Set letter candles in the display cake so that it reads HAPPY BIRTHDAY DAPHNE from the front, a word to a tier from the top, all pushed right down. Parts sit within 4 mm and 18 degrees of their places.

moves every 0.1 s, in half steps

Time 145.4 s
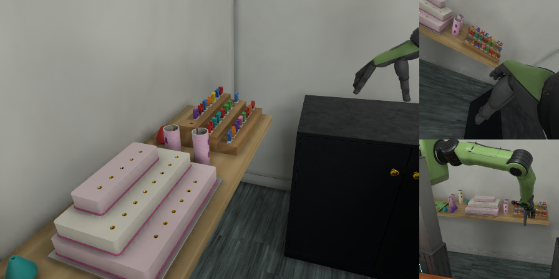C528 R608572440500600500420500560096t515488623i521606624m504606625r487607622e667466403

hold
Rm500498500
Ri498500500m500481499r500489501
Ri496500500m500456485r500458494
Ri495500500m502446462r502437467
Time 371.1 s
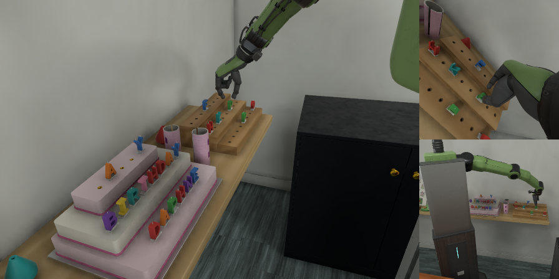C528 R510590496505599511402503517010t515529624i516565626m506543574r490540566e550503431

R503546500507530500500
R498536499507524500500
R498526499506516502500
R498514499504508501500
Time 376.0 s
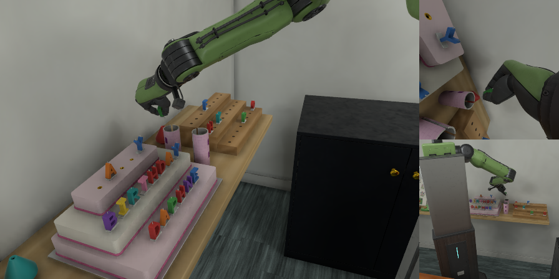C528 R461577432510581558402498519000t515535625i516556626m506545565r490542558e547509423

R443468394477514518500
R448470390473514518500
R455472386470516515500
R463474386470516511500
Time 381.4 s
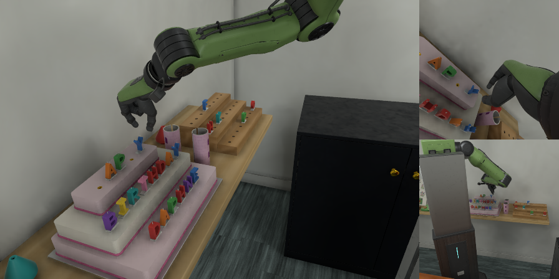C528 R458574410498595532406487533011t515528625i516565626m507543574r490540566e549514416

R554528611510486492500
R554528611508486489500
R558530609501484484500
R564534608494484481500
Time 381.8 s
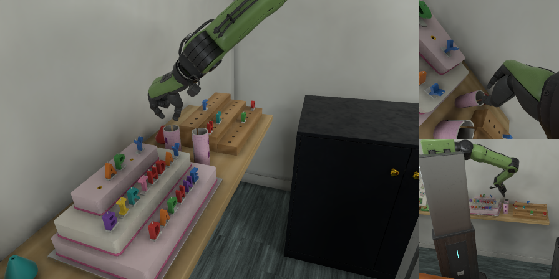C528 R470580435501593536402493521011t515528625i516565626m507543574r490540566e548489429

R563534595484488481500
R562532572471490485500
R558524550464494489500
R556516532460498494500
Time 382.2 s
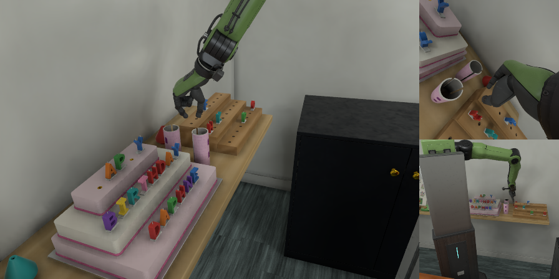C528 R483587451509598519401507513011t515528625i516565626m507543574r490540566e543477432

R552510517461500500500
R546506508467502501500
R535504502476504503500
hold
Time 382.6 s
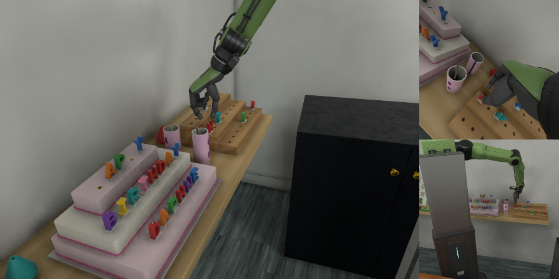C528 R493589453509599494401510512011t515528625i516565626m507543574r490540566e548480432

hold
R498498499500500500500
hold
hold
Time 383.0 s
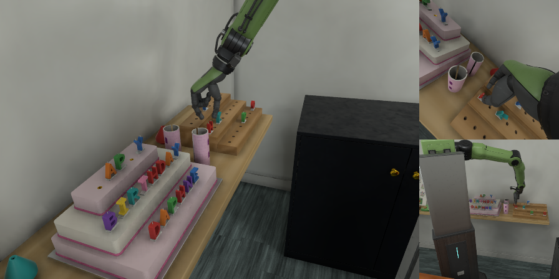C528 R493589453509599493401510512011t515528625i516565626m507543574r490540566e548480432

R501502498501508498500
R498504499503516495500
R498502499505520496500
R498502499505520496500
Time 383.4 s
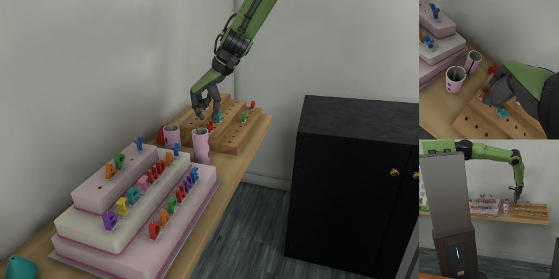C528 R493589453510599494403511522011t515528625i516565626m507543574r490540566e547479432

R500502500502520497500
R500504500504522498500
R500504497506522499500
R500504497506522502500
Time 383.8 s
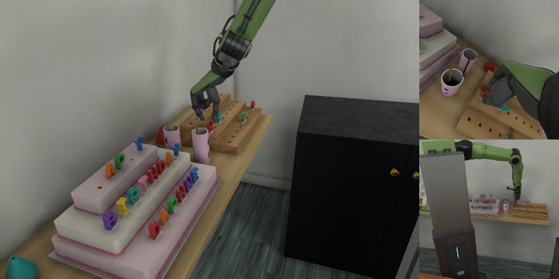C528 R494590453511599495407512536011t515528625i516565626m507543574r490540566e546478432

R501506498505512503500
R503510500504500505500
R503518500501490508500
R503526500502486511500
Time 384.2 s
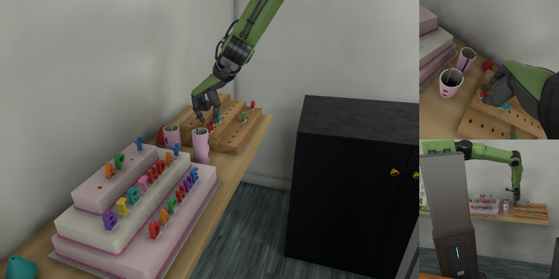C528 R494593453507600498409507540011t515528625i516565626m507543574r490540566e551482431

R503532500504492512500
R501532498503498510500
R500520497503500507500
hold
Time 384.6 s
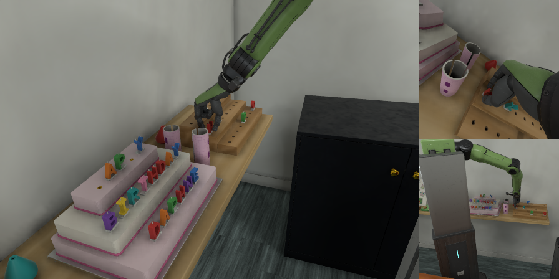C528 R494598453500600500407500537011t515528625i516565626m507543574r490540566e558493427

hold
R500500500
Rt500505500i500493500
Rt499506500
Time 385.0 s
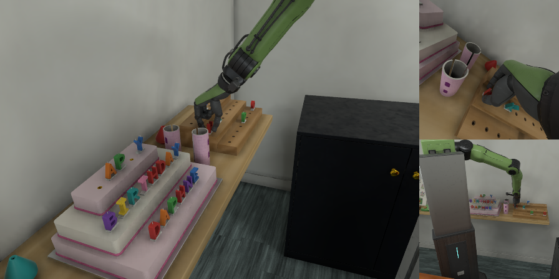C528 R494599453500600500407500537007t515531625i515562626m507543574r490540566e558493427

Rt500506499i501492499
Rt500505499i501492499
Rt500504500
Rt500501500i500497499
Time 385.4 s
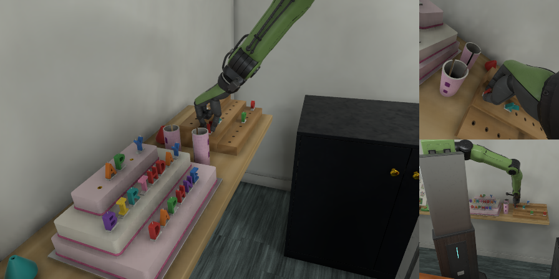C528 R494599453500600500407500537001t515534625i516556626m507543574r490540566e558493427

Rt501506498i501494497m500500498r500500498
Rt501507497m500500497r500500497
R500498500t501509497i501493498m500500497r500500497
R500488500500500497500m500500497r500500497
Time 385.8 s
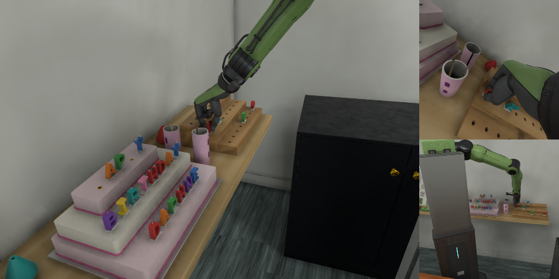C528 R494598453500600500407500537000t515535624i516556626m507543571r490540563e558493427

R497474500497500493500i501492498m500500497r500500497
R493464503497508490500m500500497r500500497
R492460501498514486500
R493468500492494487500m500500497r500501498
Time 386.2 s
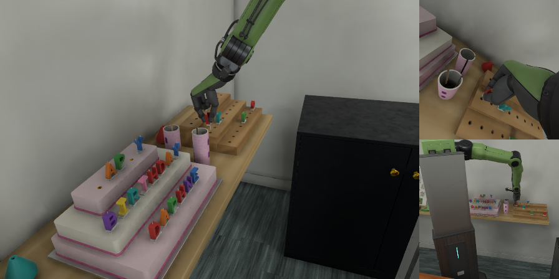C528 R493592454507600498409507542000t515535624i516556626m507543568r490540559e550481431

R496476502489468492500
R502480504486454500500
R503478502485450507500t500507498m500501498r500501499
R490466498486450512500
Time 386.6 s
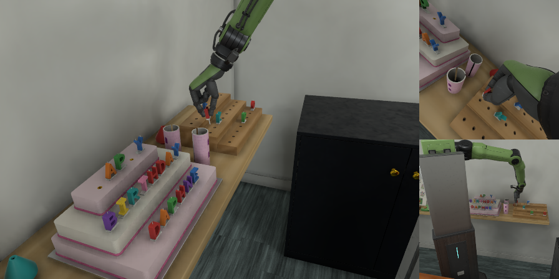C528 R492586454509599490401510507000t515535624i516556626m507544565r490542558e546478432

R470454487487454515500
R447462453486470512500
R434476417483484510500
R441488393483490507500
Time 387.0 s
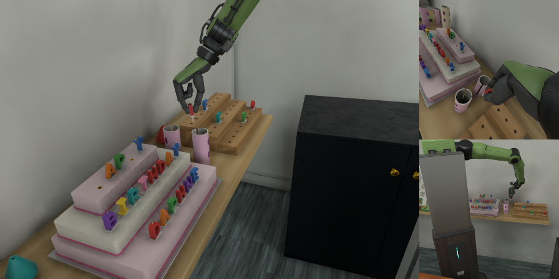C528 R482580444504598482401501487000t514535624i516556626m507545564r490542557e542477432

R449494384484494509500
R444494392492498514500
R429488406502502521500
R415484423512512528500
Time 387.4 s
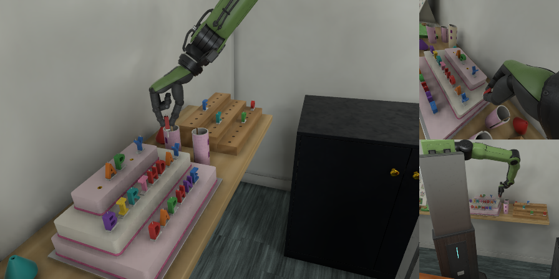C528 R466577418491597478402488485000t514535624i516556626m507545564r490542557e542479432

R408480433520522531500
R406474432521532532500t502507498
R411470425519542528500
R426472414513544519500
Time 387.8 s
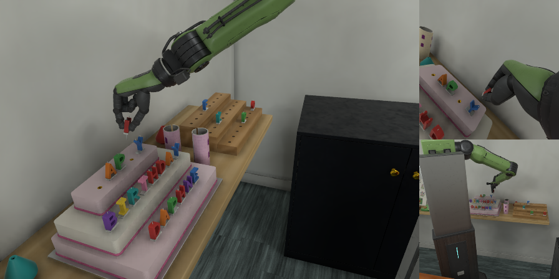C528 R447571403468595497406468508000t515535624i516556626m507545564r490542557e548498426

R443474404505540506500
R456478399501536496500
R465480400496532485500
R478484402494526474500
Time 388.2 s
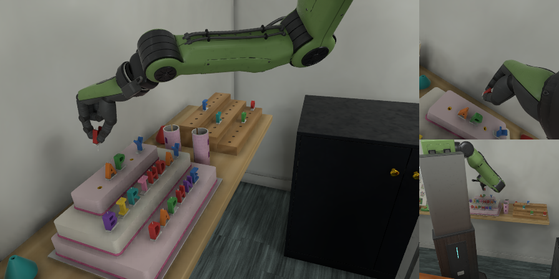C528 R438567382474597504409474532000t515535624i516556626m507545564r490542557e544528402

R492488407492520465500
R504496425494512464500
R510502444495506469500
R509502470497502481500
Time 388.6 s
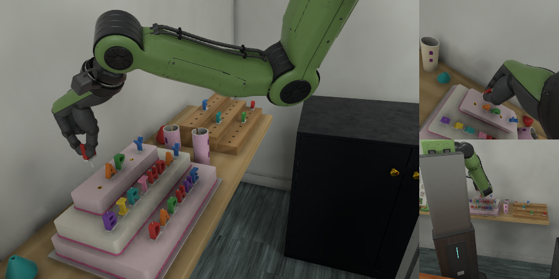C528 R440566366498600501408498540000t515535624i516556626m507545564r490542557e532539381

hold
hold
R500502500
hold
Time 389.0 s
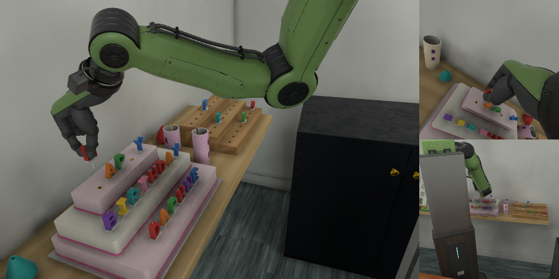C528 R440566366500600501408499540000t515535624i516556626m507545564r490542557e531539379

hold
hold
hold
R502522501499496502500
R504542501500492503500
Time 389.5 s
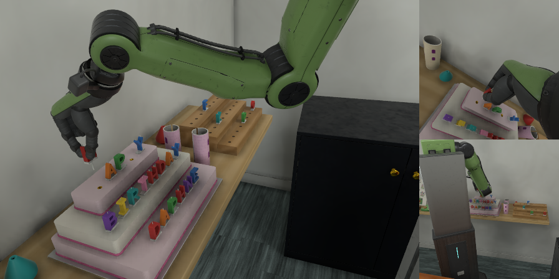C528 R440566366499600501408499539000t515535624i516556626m507545564r490542557e532539379

R504546501500492503500
R502538501499494502500
R500528500
R500522500499498502500
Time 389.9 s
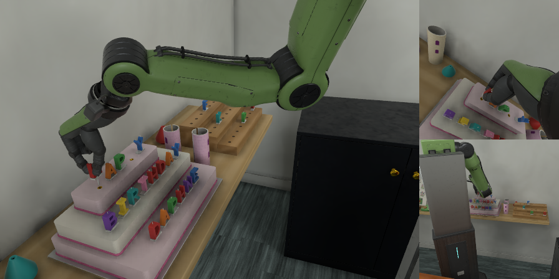C528 R441576366498600501406498535000t515535624i516556626m507545564r490542557e535540379

R500520500
R502522501500498500500
R500520500500498500500
R501518498500498500500
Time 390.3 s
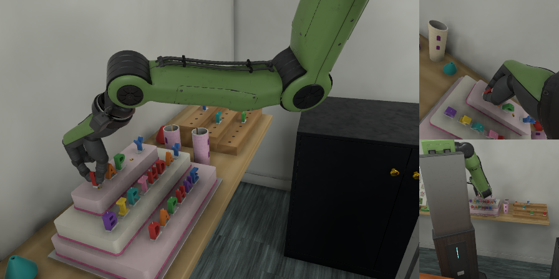C528 R441580367498600500406498533000t515535624i516556626m507545564r490542557e537541378

R501512498
hold
R500500500
hold
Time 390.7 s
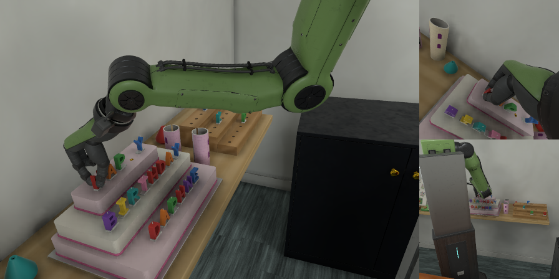C528 R441582366498600500405498532000t515535624i516556626m507545564r490542557e537541378

Rt500505499i501494498
Rt500502500i500498500
R500498500t500499500i500501500
Rt500498500i500502500
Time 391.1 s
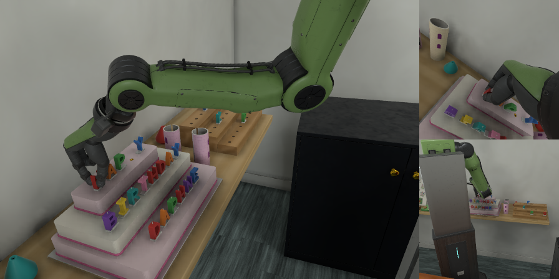C528 R441582367498600500405498532002t515534624i516557626m507545564r490542557e537541378

R500498500t500497499i499503499
R498496499t500496500i499505500
R498492499t500495500i499508500m500501503r500499504
R501474498500502500500t500498500m500500504r500499505
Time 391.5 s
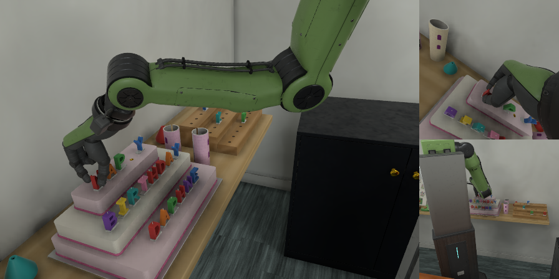C528 R441581366498600500405498533009t515530624i515562626m507545565r490542558e537541378

R507456505502506501500m499500505r500499506
R528444527502514504500i500501500m499499506r500499505
R555444553504520505500m500498504
R579464575507522505500m500499504
